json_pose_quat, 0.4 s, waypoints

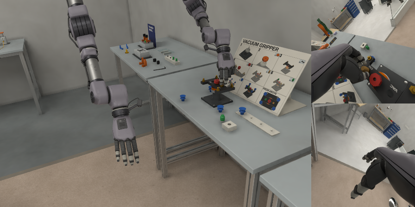R 615 -96 43, 0 0 -100, 100 0 0, 96, tips 15 -12 123, 26 105 124, 5 106 125, -16 106 122, -40 102 103. L 321 414 128, -1 -1 -100, -97 24 1, 22, tips 15 -28 124, 22 -65 125, 5 -66 125, -11 -41 63, -27 -38 57. Base. Camera 1408 -143 640, -87 17 -46, 23 97 -8
{"right": {"position": [0.615, -0.096, 0.043], "rotation": [0.001, -0.707, -0.707, 0.001], "gripper": 0.096, "thumb": [0.015, -0.012, 0.123], "index": [0.026, 0.105, 0.124], "middle": [0.005, 0.106, 0.125], "ring": [-0.016, 0.106, 0.122], "little": [-0.040, 0.102, 0.103]}, "left": {"position": [0.321, 0.414, 0.128], "rotation": [0.008, 0.615, -0.789, -0.001], "gripper": 0.022, "thumb": [0.015, -0.028, 0.124], "index": [0.022, -0.065, 0.125], "middle": [0.005, -0.066, 0.125], "ring": [-0.011, -0.041, 0.063], "little": [-0.027, -0.038, 0.057]}, "base": [0.000, 0.000, 0.000]}

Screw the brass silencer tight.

{"right": {"rotation": [0.000, -0.707, -0.707, 0.000]}, "left": {"position": [0.322, 0.414, 0.128], "rotation": [0.000, 0.881, -0.474, -0.001], "middle": [0.005, -0.065, 0.125], "ring": [-0.011, -0.040, 0.066], "little": [-0.027, -0.038, 0.059]}}
